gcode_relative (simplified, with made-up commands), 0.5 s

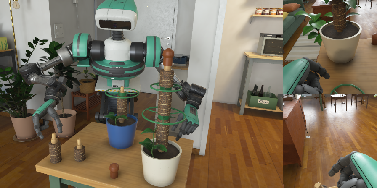R 629 -218 113, 46 45 -76, 69 -72 0, 36, tips 15 12 125, 15 82 126, 6 44 74, -10 41 66, -22 39 60. L 550 279 80, 2 -49 -87, -100 -2 -1, 49, tips 15 -3 124, 15 -91 126, 6 -43 74, -10 -40 66, -22 -39 59. Base. Camera 1390 81 516, -95 5 -30, 4 100 4

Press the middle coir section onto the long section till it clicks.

T1 G91 G1 X10.8 Y11.1 Z-17.8 A0.0 B0.0 C0.0 S26.5
T1 M100 (thumb) -0.1 3.9 0.0
T1 M100 (index) -1.0 -7.7 0.0
